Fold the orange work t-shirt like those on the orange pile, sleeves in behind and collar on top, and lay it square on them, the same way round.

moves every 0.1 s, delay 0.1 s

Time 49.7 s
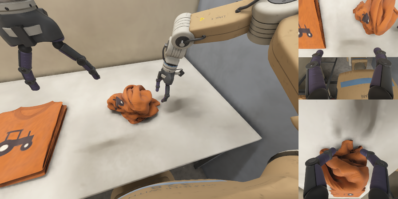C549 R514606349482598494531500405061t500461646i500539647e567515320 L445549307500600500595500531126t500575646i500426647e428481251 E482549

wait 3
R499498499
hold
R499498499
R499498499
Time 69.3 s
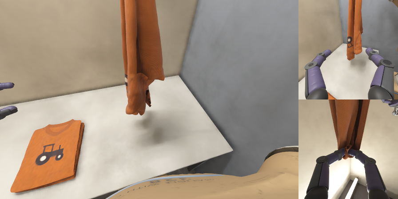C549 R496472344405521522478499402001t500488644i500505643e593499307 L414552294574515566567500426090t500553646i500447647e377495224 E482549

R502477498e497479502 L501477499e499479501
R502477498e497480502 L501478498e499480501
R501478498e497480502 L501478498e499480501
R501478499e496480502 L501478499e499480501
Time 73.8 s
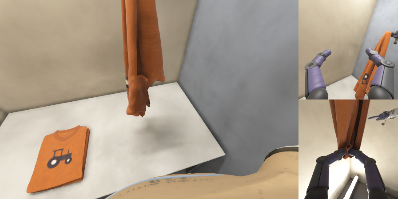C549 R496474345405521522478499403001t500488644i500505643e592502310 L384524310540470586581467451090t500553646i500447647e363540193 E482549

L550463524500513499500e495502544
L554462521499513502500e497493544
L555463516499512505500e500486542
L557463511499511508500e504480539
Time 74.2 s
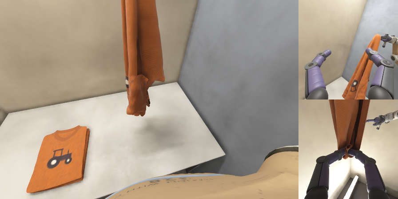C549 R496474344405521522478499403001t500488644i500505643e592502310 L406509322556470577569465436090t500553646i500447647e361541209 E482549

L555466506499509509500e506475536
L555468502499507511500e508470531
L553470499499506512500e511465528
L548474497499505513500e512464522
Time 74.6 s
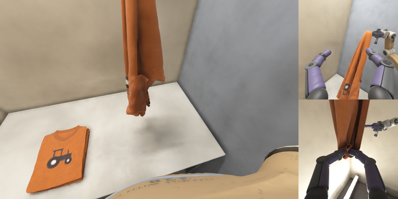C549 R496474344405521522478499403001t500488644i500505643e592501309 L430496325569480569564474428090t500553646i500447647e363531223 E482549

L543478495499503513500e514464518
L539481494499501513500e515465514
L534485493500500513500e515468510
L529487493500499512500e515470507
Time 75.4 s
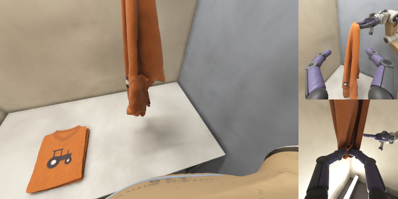C549 R496474344405521522478499403001t500488644i500505643e591502310 L457485322573505568568495427090t500553646i500447647e373504232 E482549

L509496496500499505500e508488500
L506497497500499503500
L503497497
hold
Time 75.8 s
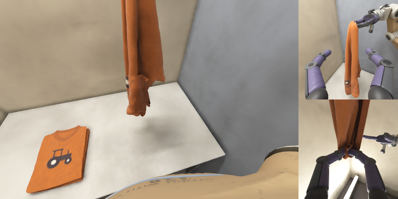C549 R496474344405521522478499403001t500488644i500505643e591502310 L460484321571510570570500429090t500553646i500447647e377499231 E482549

hold
L500499498
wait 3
L501498497
hold
L500498497
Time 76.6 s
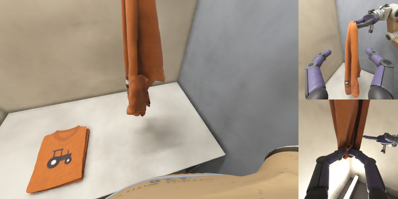C549 R496474344405521522478499403001t500488644i500505643e591502310 L460484321571510570570500429090t500553646i500447647e377498231 E482549

hold
hold
hold
E501488
E504461
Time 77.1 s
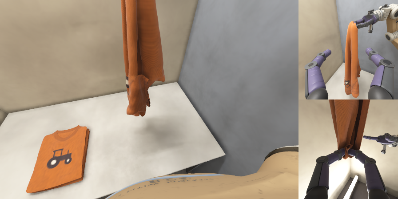C549 R496474344405521522478499403001t500488644i500505643e591502310 L460483321571510570570500429090t500553646i500447647e377498231 E482549

E508428
E511404
E511399
E509416
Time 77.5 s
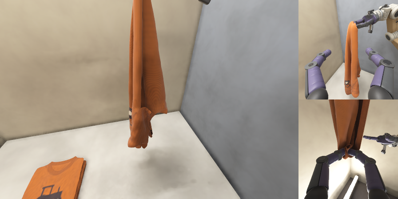C533 R500480342405521525475499403001t500488644i500505643e594508304 L463490320573510567568500426090t500553646i500447647e377505232 E484532

hold
hold
hold
hold
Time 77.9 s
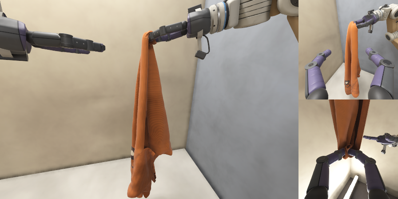C519 R502486341406521527472499404001t500488644i500505643e596513301 L465495320575510566566500425090t500553646i500447647e377510235 E486519

hold
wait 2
L504498498501498500500t500490500i500508500
L508498498501495500500t500486500i500512500
L512498497501492500500i500512500
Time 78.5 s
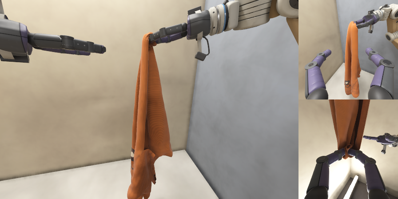C519 R502486341406521527472499404001t500488644i500505643e596514301 L466495320574509566567500425086t500551646i500449647e378510235 E486518

L515498497502490499500i500512500
L519498498502488499500i500512500
L521498499502486499500t500498500i500505500
L523499498502485499500t500496500i500505500
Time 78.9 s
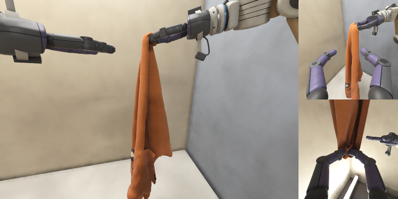C519 R502486341406521527472499404001t500488644i500505643e596514301 L472495320565507576576501435060t500540646i500464647e383504235 E486518

L523499498502485499500t500495500i500503500
L523498498503485498500t500495500
L522498499503485498500t500499500i500501500
L521498501502487499500t500493498i500510498
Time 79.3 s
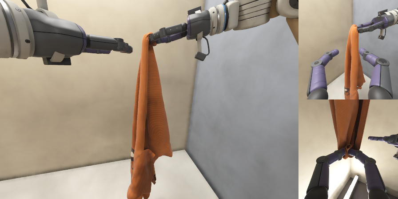C519 R502486341406521527472499404001t500488644i500505643e595514301 L481495320547504588588501453050t500535646i500468647e397493236 E486518

L520497504502489499500t500495500i500503500
L518498508502491499500t500491498i500512497
L515498511501494500500t500500501i500497501
L512498514500497500500
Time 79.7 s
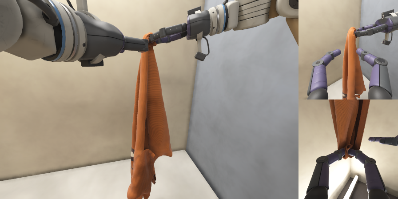C519 R502486341406521527472499404001t500488644i500505643e595514301 L489494323532500595595500468037t500528646i500474646e416485237 E486518

L510498516500498500500
L508498515t500501500
L507498514i500499500
L505498512
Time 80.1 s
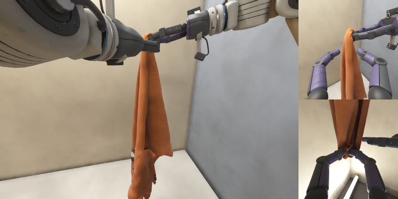C519 R502486341406521527472499404001t500488644i500505643e595514301 L494494331528501596596501472042t500530646i500471647e424486241 E486518

L503498509
L502498506
L501498504
L500499501
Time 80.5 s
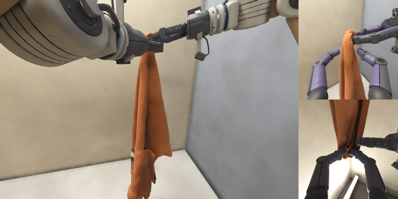C519 R502486341406521527472499404001t500488644i500505643e595514301 L496494336529500596596501471042t500530646i500471647e426487244 E486518

hold
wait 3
L498498498
hold
L498499497
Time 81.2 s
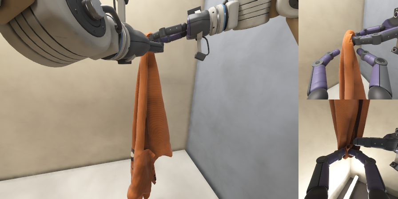C519 R502486341406521527472499404001t500488644i500505643e595514301 L496494337529500596596501471042t500530646i500471647e427488245 E486518

L498499497
hold
hold
L499498500501500499500t500495500i500505500
L500497501
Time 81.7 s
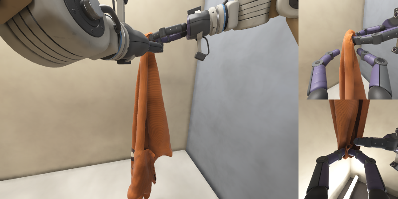C519 R502486341406521527472499404001t500488644i500505643e595514301 L496494336529500596596501471042t500530646i500471647e426488245 E486518

L500498500500500499500t500495500i500505500
Lt500495500i500505500
Lt500495500i500505500
Lt500495500i500505500
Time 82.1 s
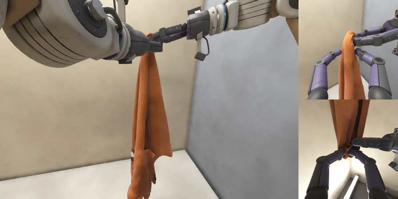C519 R502486341406521527472499404001t500488644i500505643e595514301 L496493337529500596596500471031t500524646i500476647e427488245 E486518

Lt500495500i500505500
Lt500495500i500505500
Lt500495500i500505500
Lt500495500i500505500
